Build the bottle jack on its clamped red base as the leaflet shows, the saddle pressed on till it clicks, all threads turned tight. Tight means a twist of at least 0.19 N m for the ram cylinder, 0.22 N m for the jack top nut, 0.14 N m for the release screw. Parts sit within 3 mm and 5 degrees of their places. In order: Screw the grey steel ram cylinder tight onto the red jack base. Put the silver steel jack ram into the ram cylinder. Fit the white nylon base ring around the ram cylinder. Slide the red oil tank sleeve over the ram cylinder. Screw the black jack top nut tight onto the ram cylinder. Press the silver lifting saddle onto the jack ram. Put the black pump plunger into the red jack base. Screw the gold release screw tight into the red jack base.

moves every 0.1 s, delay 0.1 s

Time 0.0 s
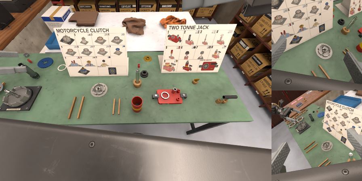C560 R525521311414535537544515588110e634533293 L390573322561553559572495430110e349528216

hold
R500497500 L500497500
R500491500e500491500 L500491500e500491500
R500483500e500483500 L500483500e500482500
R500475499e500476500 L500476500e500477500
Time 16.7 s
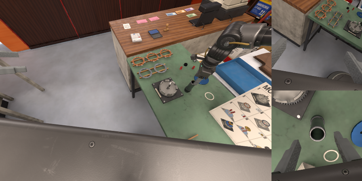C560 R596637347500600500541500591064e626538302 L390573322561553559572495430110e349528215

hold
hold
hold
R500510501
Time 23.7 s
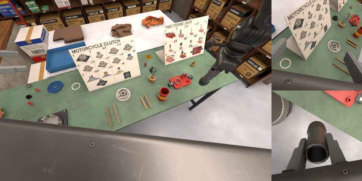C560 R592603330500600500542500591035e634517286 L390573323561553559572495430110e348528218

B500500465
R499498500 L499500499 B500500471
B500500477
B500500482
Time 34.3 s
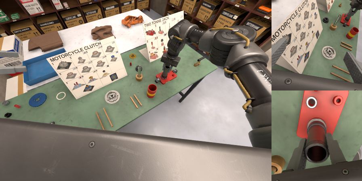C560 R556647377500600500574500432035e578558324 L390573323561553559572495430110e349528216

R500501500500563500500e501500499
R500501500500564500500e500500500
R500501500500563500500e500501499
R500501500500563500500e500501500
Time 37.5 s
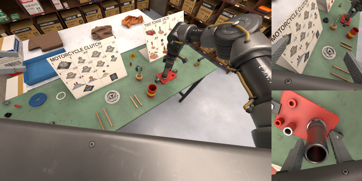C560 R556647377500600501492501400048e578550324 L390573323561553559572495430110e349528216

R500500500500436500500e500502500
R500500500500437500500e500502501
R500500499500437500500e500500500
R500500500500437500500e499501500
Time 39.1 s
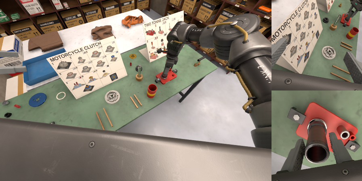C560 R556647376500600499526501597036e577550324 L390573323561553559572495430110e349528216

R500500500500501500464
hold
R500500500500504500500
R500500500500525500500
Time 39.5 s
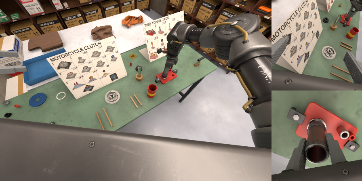C560 R556647377500600500528500596036e577551324 L390573323561553559572495430110e349528216

R500500500500548500500
R500500500500561500500
R500500499500562501500
R500500499500563501500
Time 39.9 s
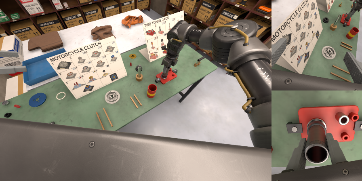C560 R556647376500600500587500550036e578555324 L390573323561553559572495430110e349528215

R500500499500563501500
R500500499500563500500e500504500
R500500499500563500500e500499500
R500500499500564500500e501498499
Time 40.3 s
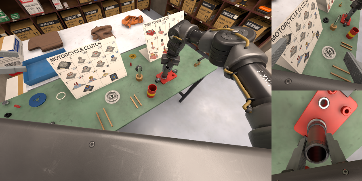C560 R556647377500600500593500464036e578558324 L390573323561553559572495430110e349528216

R500500500500564500500
R499500500500562500500e500501499
R500500500500563500500e501498500 Le499499500
R500500500500564500500e500497499
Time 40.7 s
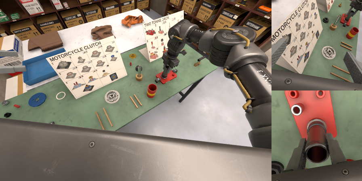C560 R556647377500600500530500405036e578557324 L390572323561553559572495430110e349528216

R500500500500564500500e500499499
R500500500501563500500e502500500
R500500500500563500500e499500500
R500500500500563500500e499500500
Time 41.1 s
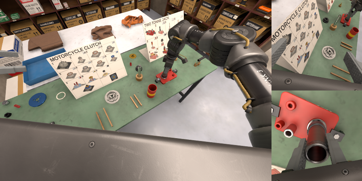C560 R556647376500600500444500417036e578558324 L390573323561553559572495430110e349528216

R500500500500564500500e500500499
R500500500500563500500e500498500
R500500500500559499500
R500500500500539499500
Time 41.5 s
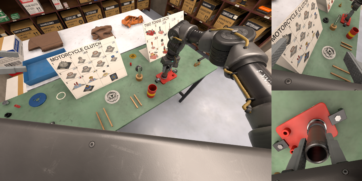C560 R556648376500600500400500490036e578558324 L390573323561553559572495430110e349528216

hold
hold
hold
R500500500500500499512
hold
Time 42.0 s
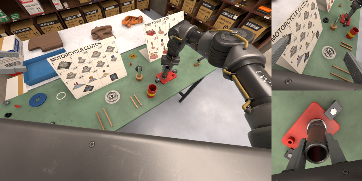C560 R556648376500600500400500504036e578559324 L390573323561553559572495430110e349528216

hold
hold
hold
hold
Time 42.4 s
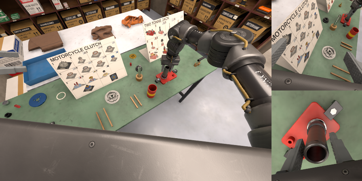C560 R556648376501600500400501504048e578559324 L390573323561553559572495430110e349528216

R501500500500487500500
R500500500500463500500e500489501
R500500500500444500500
R500499500500438500500
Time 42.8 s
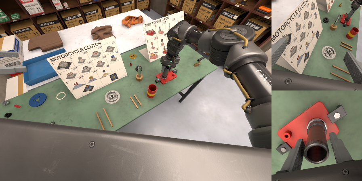C560 R556648377501600500408501460048e578556324 L390573323561553559572495430110e349528216

R500499500500438501500
R500499500500437500500
R500500500500437500500
R500500500500437500500e499495500
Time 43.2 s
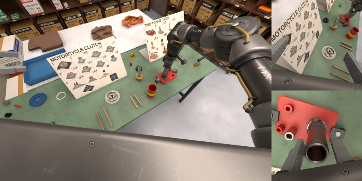C560 R556648377500600501474501404048e577551324 L390573323561553559572495430110e349528216

R500500499500437500500e502501499
R501500500500437500500e501501500
R501500501500438500500e499501500
R500500500500437500500e499500500
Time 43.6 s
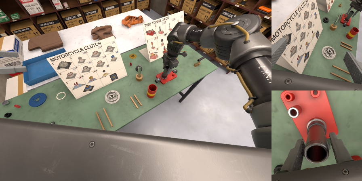C560 R556648377500600500559500419048e577551324 L390573323561553559572495430110e349528216

R499500499500437500500e500500500
R500500500500437500500e499499500
R500499500500436500500e500502500
R500499500500436500500e500502501
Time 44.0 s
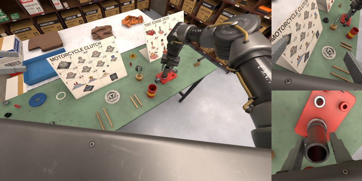C560 R556647377500600500600500496048e577551324 L390573323561553559572495430110e349528216

R501500499500437500500e501500499
R501501500500437500500e499499500
R500500500500437500500e499499500
R500500500500436500500e500501501
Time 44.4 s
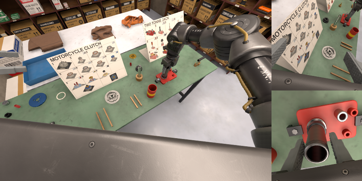C560 R556648376500600500567500574048e577551324 L390573323561553559572495430110e349528216

R500499500500436500500e500500500
R501500500499436500500
R500500500499445500500
R500500500500462500500
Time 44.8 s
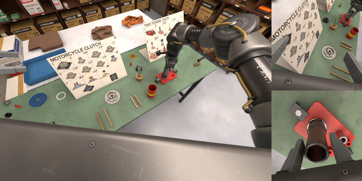C560 R556648377500600499486501599048e575549324 L390573323561553559572495430110e348528216

R500500499500480500460
R501500500500491500460
R500500500500498501460
R500499500500500500460
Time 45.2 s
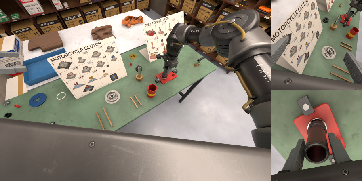C560 R556648377500600500468500595036e575548324 L390573323561553559572495430110e349528216

R500499500500501500490
R500499500500500500490
R500499500500500500490
hold
hold
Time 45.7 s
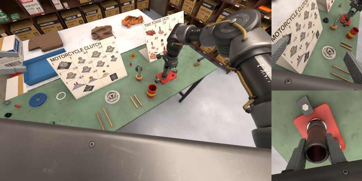C560 R556648376500600500468500595036e576548324 L390573323561553559572495430110e349528216

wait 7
R500499500499525500500
R500499500499549500500
R500499500499561500500
R500499500500562500500
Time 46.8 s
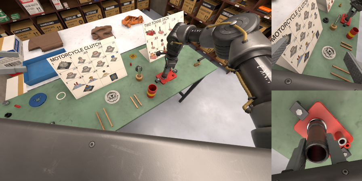C560 R556648377500600500521500598036e577551324 L390573323561553559572495430110e348528216

R500499500500562500500
R500499500500563501500
R500499500500562501500
R500499500500562501500
